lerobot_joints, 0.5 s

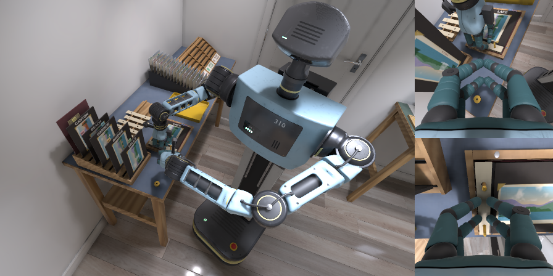R joints -47 29 33 130 -138 94 -26, 217 -424 840, -2 -1 -100, -92 -39 2, 7, tips 19 -11 130, 19 12 130, -19 12 130, -19 -11 130. L joints 65 -12 -93 69 -77 47 -160, 292 -293 939, -36 -66 -66, -75 63 -23, 0, tips 19 6 130, 19 -7 130, -19 -6 130, -19 7 130. Torso joints 754. Base. Camera 638 140 1667, -56 -39 -73, -66 74 11
{"right_j1.pos": -46.8, "right_j2.pos": 28.7, "right_j3.pos": 33.3, "right_j4.pos": 129.7, "right_j5.pos": -138.0, "right_j6.pos": 94.1, "right_j7.pos": -26.5, "right_grip.pos": 6, "right_thumb_x.pos": 18.6, "right_thumb_y.pos": -11.3, "right_thumb_z.pos": 130.0, "right_index_x.pos": 18.6, "right_index_y.pos": 11.9, "right_index_z.pos": 129.9, "right_middle_x.pos": -18.6, "right_middle_y.pos": 12.1, "right_middle_z.pos": 130.0, "right_ring_x.pos": -18.6, "right_ring_y.pos": -11.1, "right_ring_z.pos": 130.2, "left_j1.pos": 64.9, "left_j2.pos": -12.3, "left_j3.pos": -93.1, "left_j4.pos": 68.5, "left_j5.pos": -77.0, "left_j6.pos": 46.6, "left_j7.pos": -159.8, "left_grip.pos": 0, "left_thumb_x.pos": 18.6, "left_thumb_y.pos": 5.7, "left_thumb_z.pos": 130.2, "left_index_x.pos": 18.6, "left_index_y.pos": -7.3, "left_index_z.pos": 130.3, "left_middle_x.pos": -18.6, "left_middle_y.pos": -6.0, "left_middle_z.pos": 130.0, "left_ring_x.pos": -18.6, "left_ring_y.pos": 7.1, "left_ring_z.pos": 130.0, "t1.pos": 753.9, "forward.pos": 0.0, "left.pos": 0.0, "turn_left.pos": 0.0}

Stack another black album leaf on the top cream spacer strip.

{"right_j1.pos": -43.6, "right_j2.pos": 32.5, "right_j3.pos": 46.5, "right_j4.pos": 132.3, "right_j5.pos": -127.8, "right_j6.pos": 106.2, "right_j7.pos": -18.6, "right_grip.pos": 15, "right_thumb_x.pos": 18.6, "right_thumb_y.pos": -15.9, "right_thumb_z.pos": 130.8, "right_index_x.pos": 18.6, "right_index_y.pos": 16.1, "right_index_z.pos": 130.8, "right_middle_x.pos": -18.6, "right_middle_y.pos": 16.2, "right_middle_z.pos": 130.9, "right_ring_x.pos": -18.6, "right_ring_y.pos": -17.1, "right_ring_z.pos": 131.2, "left_j1.pos": 64.9, "left_j2.pos": -12.4, "left_j3.pos": -93.1, "left_j4.pos": 68.4, "left_j5.pos": -77.0, "left_j6.pos": 46.7, "left_j7.pos": -159.8, "left_grip.pos": 0, "left_thumb_x.pos": 18.6, "left_thumb_y.pos": 4.1, "left_thumb_z.pos": 129.6, "left_index_x.pos": 18.6, "left_index_y.pos": -3.7, "left_index_z.pos": 129.2, "left_middle_x.pos": -18.6, "left_middle_y.pos": -2.3, "left_middle_z.pos": 128.8, "left_ring_x.pos": -18.6, "left_ring_y.pos": 3.3, "left_ring_z.pos": 128.9, "t1.pos": 754.0, "forward.pos": 0.0, "left.pos": 0.1, "turn_left.pos": 0.0}
